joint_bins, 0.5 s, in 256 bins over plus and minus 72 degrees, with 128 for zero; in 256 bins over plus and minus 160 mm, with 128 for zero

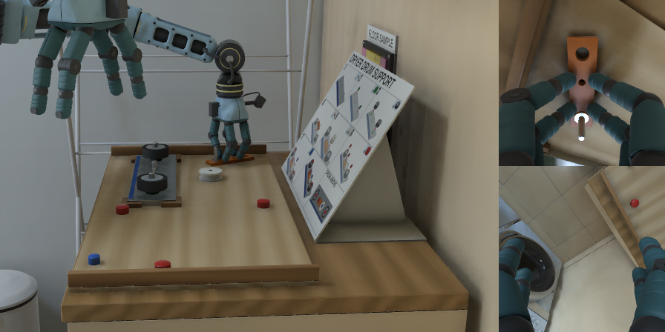R joints 119 -8 -120 32 -47 98 125, 569 -20 305, 0 0 -100, 0 100 0, 112, tips 19 -66 131, 19 66 131, -19 66 131, -19 -66 131. L joints 76 91 -97 61 -79 72 -61, 326 689 26, 0 0 -100, 88 -48 0, 11, tips 19 14 128, 19 -13 129, -19 -13 129, -19 13 129. Torso joints 737. Base. Camera 1146 -657 473, -47 83 -29, 87 50 1

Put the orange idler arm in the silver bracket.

129 129 128 131 128 127 129 255 128 128 128 128 128 128 128 128 128 128 128 128 133 133 135 134 121 138 133 0 128 126 128 128 129 127 128 130 126 128 126 126 128 128 128 128
